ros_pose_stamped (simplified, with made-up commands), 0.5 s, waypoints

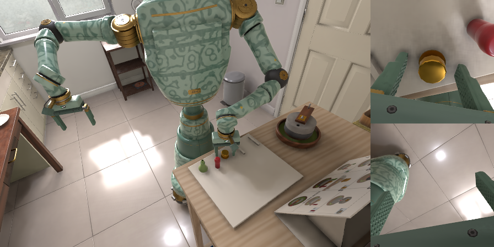R 260 -503 253, 0 0 -100, -1 -100 0, 110. L 366 83 29, 0 -1 -100, -14 -99 1, 64. Base. Camera 928 -99 738, -75 3 -66, 14 98 -11
right_pose: {position: {x: 0.2600, y: -0.5032, z: 0.2534}, orientation: {x: 1.000, y: -0.005, z: 0.000, w: 0.000}}
right_gripper: {position: 0.1100}
left_pose: {position: {x: 0.3656, y: 0.0835, z: 0.0291}, orientation: {x: 0.997, y: -0.073, z: -0.002, w: 0.003}}
left_gripper: {position: 0.0639}
base: {forward: 0.0000, left: 0.0000, turn_left: 0.000}

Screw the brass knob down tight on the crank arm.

right_pose: {position: {x: 0.2599, y: -0.5031, z: 0.2534}, orientation: {x: 1.000, y: -0.005, z: 0.000, w: 0.000}}
left_pose: {position: {x: 0.3660, y: 0.0834, z: 0.0320}, orientation: {x: 0.997, y: -0.072, z: -0.001, w: 0.003}}
left_gripper: {position: 0.0289}
base: {forward: 0.0000, left: 0.0001, turn_left: 0.000}
